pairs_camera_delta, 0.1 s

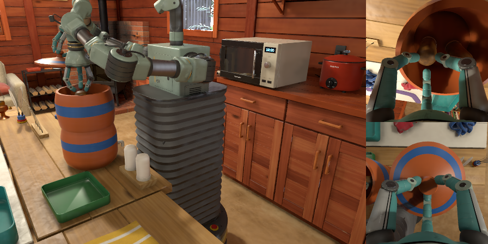R -566 -321 1287, -43 90 -2, -20 -8 98, 28, tips 0 -21 145, 21 13 146, -17 11 145. L -415 -140 1133, -5 91 41, 96 15 -22, 36, tips 0 27 146, 22 -13 146, -22 -13 146. Base. Camera 579, 0 -94 -35

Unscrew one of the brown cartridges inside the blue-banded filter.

R: position x=+1 y=-2 z=+0 rotation rx=-0.1 ry=+0.0 rz=+0.1 grip=-15 thumb thumb_x=+0 thumb_y=+25 thumb_z=-13 index index_x=-42 index_y=-22 index_z=-36 middle middle_x=+39 middle_y=-19 middle_z=-33 | L: position x=+0 y=-1 z=+1 rotation rx=-1.6 ry=+34.8 rz=+15.6 grip=+5 thumb thumb_x=+0 thumb_y=+2 thumb_z=+1 index index_x=+2 index_y=-1 index_z=+0 middle middle_x=-3 middle_y=-1 middle_z=+1 | base forward=+0 left=+0 turn_left=+0.0
